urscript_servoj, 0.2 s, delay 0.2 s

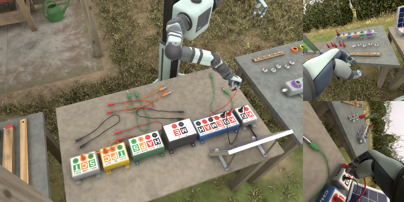R joints 119 58 56 111 35 3 -101, 541 -225 149, 31 -16 -94, 56 83 4, 2, tips 15 29 104, 15 48 105, 6 38 53, -8 36 47. L joints 170 20 -68 127 -56 -24 -23, 346 375 252, 6 -54 -84, -99 -12 0, 14, tips 13 -20 104, 13 -58 105, 6 -37 62, -9 -34 55. Torso joints 713. Base. Camera 761 -1199 1238, -39 43 -81, 74 67 0
servoj([2.0713, 1.0192, 0.9745, 1.9292, 0.6047, 0.0605, -1.7600]) # right
rq_move(249) # right
set_thumb([0.015, 0.029, 0.104]) # right
set_index([0.015, 0.048, 0.105]) # right
set_middle([0.006, 0.038, 0.053]) # right
set_ring([-0.008, 0.036, 0.047]) # right
servoj([2.9593, 0.3503, -1.1793, 2.2186, -0.9850, -0.4238, -0.3997]) # left
rq_move(209) # left
set_thumb([0.013, -0.020, 0.104]) # left
set_index([0.013, -0.058, 0.105]) # left
set_middle([0.006, -0.037, 0.062]) # left
set_ring([-0.009, -0.034, 0.055]) # left
set_torso([0.713])
set_base([0.000, 0.000, 0.0000])

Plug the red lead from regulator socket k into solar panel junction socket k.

servoj([1.9269, 0.8457, 0.9716, 1.8019, 0.4349, 0.3859, -1.8814]) # right
rq_move(255) # right
set_thumb([0.017, 0.054, 0.093]) # right
set_index([0.018, 0.025, 0.094]) # right
servoj([2.9606, 0.3497, -1.1803, 2.2188, -0.9856, -0.4252, -0.3994]) # left
rq_move(211) # left
set_thumb([0.013, -0.021, 0.104]) # left
set_middle([0.005, -0.037, 0.062]) # left
set_base([0.000, 0.000, 0.0001])
